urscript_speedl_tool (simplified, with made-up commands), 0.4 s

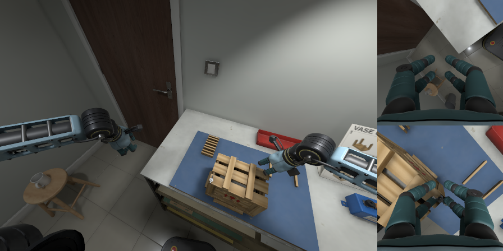R 323 521 262, -9 96 25, 95 0 33, 14, tips 19 -15 131, 19 15 131, -19 15 131, -19 -15 131. L -252 468 340, -2 93 38, 36 36 -86, 18, tips 18 17 131, 19 -17 131, -19 -18 131, -19 18 131. Base. Camera 711, 0 72 69, 100 0 0

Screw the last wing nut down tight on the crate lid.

right: speedl(in_tool([-0.006, 0.021, -0.004, -0.40, 0.00, 1.39]), a=5)
right: rq_move(224)
right: set_thumb([0.000, 0.000, 0.000])
right: set_index([0.000, 0.000, 0.000])
right: set_middle([0.000, 0.000, 0.000])
right: set_ring([0.000, 0.003, 0.000])
left: speedl(in_tool([0.000, 0.000, 0.000, 0.00, 0.00, 0.00]), a=5)
left: rq_move(213)
left: set_thumb([0.000, 0.000, 0.000])
left: set_index([0.000, 0.000, 0.000])
left: set_middle([0.000, 0.000, 0.000])
left: set_ring([0.000, 0.000, 0.000])
set_base([0.000, 0.000, 0.000])
